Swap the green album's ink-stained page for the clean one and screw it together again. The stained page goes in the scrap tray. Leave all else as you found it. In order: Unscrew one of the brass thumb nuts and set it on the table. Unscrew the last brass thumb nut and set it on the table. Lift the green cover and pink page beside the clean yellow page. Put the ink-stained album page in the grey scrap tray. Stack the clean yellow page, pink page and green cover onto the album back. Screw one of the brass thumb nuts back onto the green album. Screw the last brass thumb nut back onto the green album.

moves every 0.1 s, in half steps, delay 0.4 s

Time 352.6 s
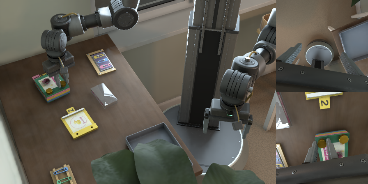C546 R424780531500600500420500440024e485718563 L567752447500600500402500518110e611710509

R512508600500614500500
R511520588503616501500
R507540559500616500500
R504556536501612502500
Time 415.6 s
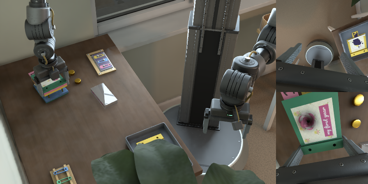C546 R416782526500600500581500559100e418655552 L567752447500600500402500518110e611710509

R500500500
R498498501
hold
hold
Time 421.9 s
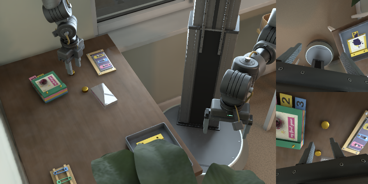C546 R432779552500600500550500587044e415651566 L567752447500600500402500518110e611710509

R501510502
hold
hold
hold
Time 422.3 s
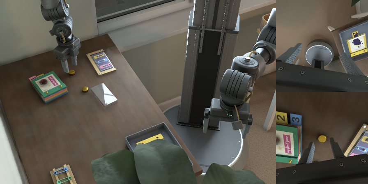C546 R427786560500600500552500585044e416653567 L567752447500600500402500518110e611710509

hold
hold
R500500500
hold
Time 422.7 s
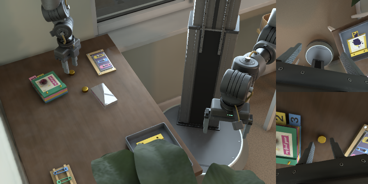C546 R428786560500600500552500585044e416654566 L567752447500600500402500518110e611710509

hold
R500506500500492500500
R500512500500482500500
R500520500500474500500
R500526500500472500500
R500526500500480500500
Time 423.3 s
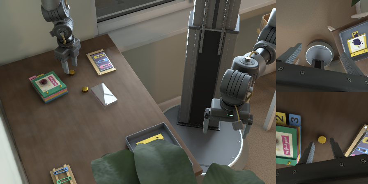C546 R427786560500600500552500585044e416655566 L567752447500600500402500518110e611710509

R502520499500488500500
R500512500
hold
hold
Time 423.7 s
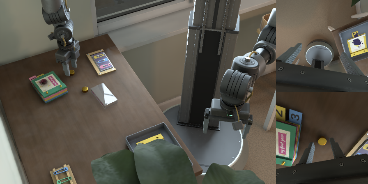C546 R427790560500600500539500592044e418658564 L567752447500600500402500518110e611710509

R501498502500500500471
hold
hold
hold
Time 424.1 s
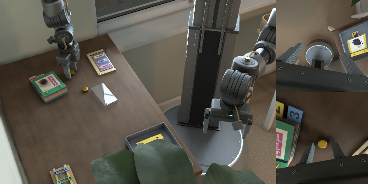C546 R427793560500600500534500594044e419660563 L567752447500600500402500518110e611710509

hold
hold
hold
hold
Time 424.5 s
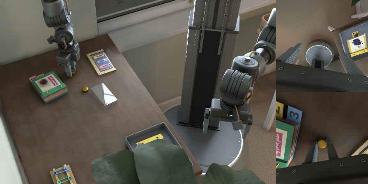C546 R427793560500600500534500594025e419660563 L567752447500600500402500518110e611710509

R502488499
R502472499
R498448497
R495430489500498500500
R483428466500496500500
R469436437500496500500
R453454404499496498500
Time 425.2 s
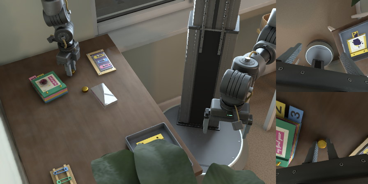C546 R427790560500600500534500594024e418658564 L567752447500600500402500518110e611710509

R443470385500496500500
R440480377
R443482382500498500500
R457486407500498500500
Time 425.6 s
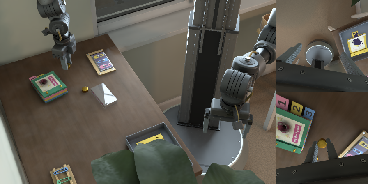C546 R424777553500600500532500595024e414647568 L567752447500600500402500518110e611710509

R471490436
R485494469
hold
hold
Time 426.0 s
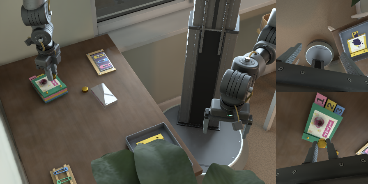C546 R413772531500600500530500595024e415647560 L567752447500600500402500518110e612710509

hold
hold
hold
hold
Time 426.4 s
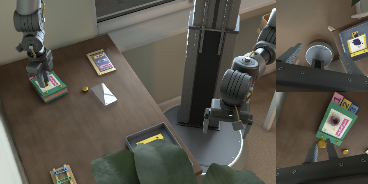C546 R409771522500600500529500596024e416648554 L567752447500600500402500518110e612710509

R501500502
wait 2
R502500499
hold
R502504499500496500500
R500510500500492500500
R500524500500490500500
R500538500500490500500
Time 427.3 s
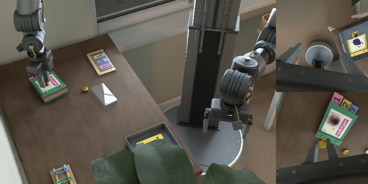C546 R409771522500600500529500596024e416648554 L567752447500600500402500518110e611710509

R498544501
R500540500
R500530500
R500518500
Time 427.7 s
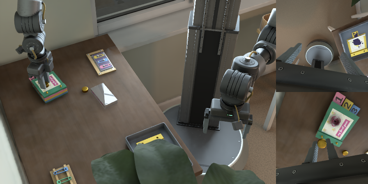C546 R409773522500600500525500597024e416649553 L567752447500600500402500518110e611710509

R500510500
hold
hold
R500504500500498500500
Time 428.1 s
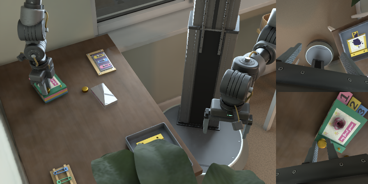C546 R409781522500600500523500597024e419656549 L567752447500600500402500518110e611710509

hold
hold
R500504500500530500500
R500506500500562500500
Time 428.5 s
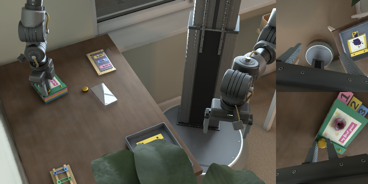C546 R409782522500600500523500597024e419656549 L567752447500600500402500518110e611710509

R501506502500596500500
R501506502500616500500
R500506500500628500500
R500506500500630500500
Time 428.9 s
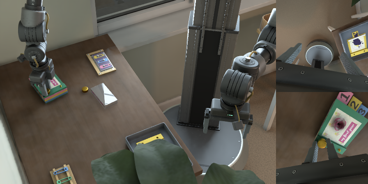C546 R409782522500600500527500596024e419657549 L567752447500600500402500518110e611710509

R500506500500630500500
R500508500500632500500
R500508500500632500500
R500508500500632500500
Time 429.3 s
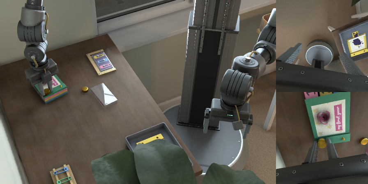C546 R409782522500600500584500554024e419658552 L567752447500600500402500518110e611710509

R500508500500632500500
R500508500500632500500
R500508500500630500500
R500508500500632500500
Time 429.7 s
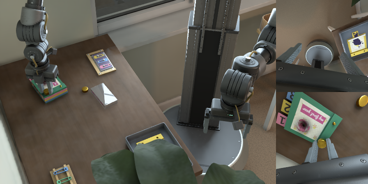C546 R409782522500600500596500471024e420661556 L567752447500600500402500518110e611710509

R500508500499632498500e505514508
R500508500499632498500
R500508500500632500500
R500508500500630500500
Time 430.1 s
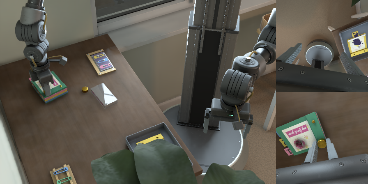C546 R409782522500600500539500408024e420663558 L567752447500600500402500518110e611710509

R500508500500632500500
R500508500500626500500
R501508502500600500500
R501508502500568500500
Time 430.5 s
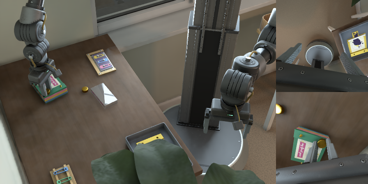C546 R409782522500600500454500411024e421666560 L567752447500600500402500518110e611710509

R501508502499550498500
R501508502499546498500
R501508502500544500500
R501508502500548500500
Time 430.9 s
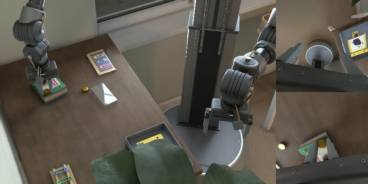C546 R409782522500600500404500472024e422668563 L567752447500600500402500518110e611710509

R501508502500576500500
R501508502500608500500e508514505
R501508502500626500500
R501508502500626500500
